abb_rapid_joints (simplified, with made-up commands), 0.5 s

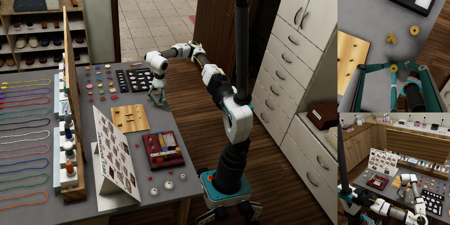R joints 118 93 -93 124 -84 100 41, 385 -378 30, 0 0 -100, -99 15 0, 18, tips 0 -15 198, 12 8 199, -14 9 199. Torso joints 174. Base. Camera 758 982 1228, -23 -71 -67, -96 26 6
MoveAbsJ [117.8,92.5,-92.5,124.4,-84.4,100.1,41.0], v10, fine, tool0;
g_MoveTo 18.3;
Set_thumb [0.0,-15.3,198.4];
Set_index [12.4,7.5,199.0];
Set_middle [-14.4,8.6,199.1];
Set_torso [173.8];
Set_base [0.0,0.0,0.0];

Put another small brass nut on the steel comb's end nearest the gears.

MoveAbsJ [118.3,81.1,-89.7,128.6,-79.4,100.3,18.7], v150, fine, tool0;
g_MoveTo 3.2;
Set_thumb [0.0,-5.0,195.4];
Set_index [-2.5,-0.9,192.8];
Set_middle [0.7,-0.5,193.0];
Set_torso [176.3];
Set_base [0.0,0.1,0.0];
